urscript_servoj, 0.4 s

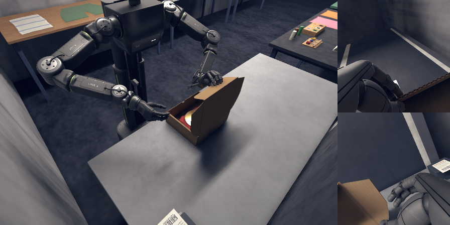R joints 44 76 -64 116 -1 -14 154, 547 -232 238, 40 85 -34, 90 -43 0, 30, tips 13 18 105, 20 61 105, 5 61 106, -8 34 55, -18 32 50. L joints 63 31 -97 91 -83 -69 139, 603 22 278, 90 -43 3, 3 1 -100, 5, tips 12 -28 104, 18 -44 105, 4 -47 105, -12 -48 104, -25 -46 92. Torso joints 761. Base. Camera 962 -601 796, -51 48 -71, 67 74 1
servoj([0.7735, 1.3223, -1.1190, 2.0208, -0.0116, -0.2359, 2.6836]) # right
rq_move(161) # right
set_thumb([0.013, 0.018, 0.105]) # right
set_index([0.020, 0.061, 0.105]) # right
set_middle([0.005, 0.061, 0.106]) # right
set_ring([-0.008, 0.034, 0.055]) # right
set_little([-0.018, 0.032, 0.050]) # right
servoj([1.0940, 0.5414, -1.6968, 1.5801, -1.4456, -1.2100, 2.4254]) # left
rq_move(240) # left
set_thumb([0.012, -0.028, 0.104]) # left
set_index([0.018, -0.044, 0.105]) # left
set_middle([0.004, -0.047, 0.105]) # left
set_ring([-0.012, -0.048, 0.104]) # left
set_little([-0.025, -0.046, 0.092]) # left
set_torso([0.761])
set_base([0.000, 0.000, 0.0000])

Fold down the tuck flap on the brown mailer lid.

servoj([0.7673, 1.3198, -1.1142, 2.0183, -0.0183, -0.2350, 2.6871]) # right
set_ring([-0.009, 0.034, 0.055]) # right
set_little([-0.018, 0.032, 0.049]) # right
servoj([1.0516, 0.5266, -1.6678, 1.5402, -1.4821, -1.1985, 2.4502]) # left
rq_move(184) # left
set_thumb([0.013, -0.020, 0.104]) # left
set_index([0.017, -0.057, 0.104]) # left
set_middle([0.004, -0.059, 0.104]) # left
set_ring([-0.010, -0.061, 0.101]) # left
set_little([-0.021, -0.063, 0.090]) # left
set_torso([0.762])
set_base([0.000, 0.000, -0.0001])
